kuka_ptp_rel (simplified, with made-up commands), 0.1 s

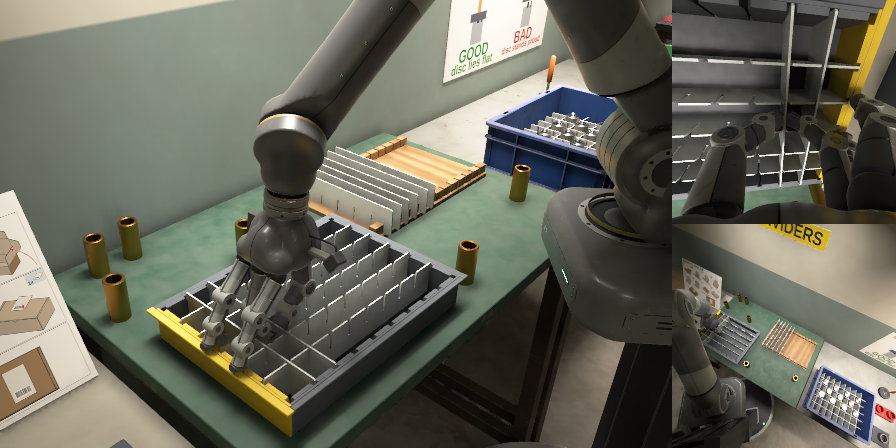R joints 0 28 11 115 -9 36 -52, 560 110 913, 9 11 -99, 61 78 14, 0, tips 0 -11 175, 30 95 176, 0 10 178, -30 94 177. Torso joints 768. Base. Camera 433 822 1501, 5 -86 -51, -100 -7 2

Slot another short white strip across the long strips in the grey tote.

PTP_REL {A1 0.09, A2 -0.64, A3 0.10, A4 -0.03, A5 -0.10, A6 0.75, A7 -0.23}
GRIP(2.6)
SET_thumb({thumb_x 0.0, thumb_y -1.8, thumb_z -0.8})
SET_middle({middle_x 0.0, middle_y 1.7, middle_z -0.6})
